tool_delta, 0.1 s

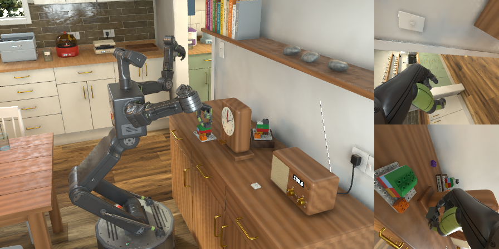R 96 770 1702, 21 85 -48, 90 3 44, 16, tips 15 25 124, 15 66 125, 7 45 63, -10 42 56, -22 42 51. L -75 585 2434, -26 79 56, -91 -1 -42, 26, tips 15 -18 124, 15 -75 126, 7 -43 74, -10 -40 66, -22 -39 59. Base. Camera 888, -1 41 91, 100 2 0

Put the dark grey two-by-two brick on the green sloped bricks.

R548524473501499504485t501515496i502486496m500500500r500500500l501500500 L500500501500500500499t500500500i500500500m500500500r500500500l500500500 B500500500
